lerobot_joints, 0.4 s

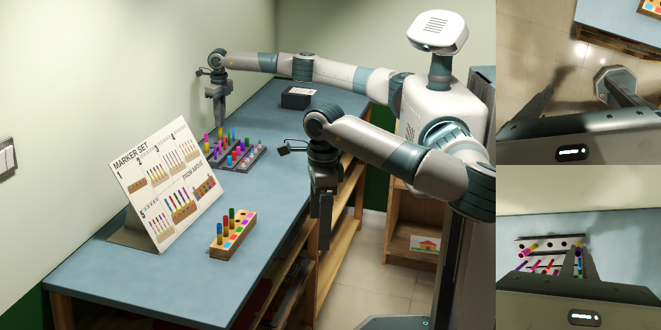R joints 87 54 -82 40 -95 92 -159, 673 -675 898, 0 0 -100, -57 -82 0, 15. L joints 143 74 -123 117 110 -100 41, 446 452 1082, 0 0 -100, 0 -100 0, 128. Torso joints 648. Base. Camera 655 1699 1836, -3 -90 -43, -100 4 0
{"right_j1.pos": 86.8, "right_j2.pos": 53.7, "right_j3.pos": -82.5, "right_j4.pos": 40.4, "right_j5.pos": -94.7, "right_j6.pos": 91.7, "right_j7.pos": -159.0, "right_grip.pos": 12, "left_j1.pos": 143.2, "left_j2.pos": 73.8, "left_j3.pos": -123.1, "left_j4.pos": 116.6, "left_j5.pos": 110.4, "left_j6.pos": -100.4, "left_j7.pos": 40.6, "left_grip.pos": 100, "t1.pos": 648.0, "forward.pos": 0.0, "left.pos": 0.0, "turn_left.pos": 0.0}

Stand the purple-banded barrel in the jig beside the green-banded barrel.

{"right_j1.pos": 95.3, "right_j2.pos": 54.4, "right_j3.pos": -83.4, "right_j4.pos": 46.2, "right_j5.pos": -95.1, "right_j6.pos": 100.0, "right_j7.pos": -153.9, "right_grip.pos": 0, "left_j1.pos": 143.1, "left_j2.pos": 73.9, "left_j3.pos": -123.2, "left_j4.pos": 116.8, "left_j5.pos": 110.2, "left_j6.pos": -100.2, "left_j7.pos": 40.6, "left_grip.pos": 100, "t1.pos": 650.3, "forward.pos": 0.0, "left.pos": 0.0, "turn_left.pos": 0.0}
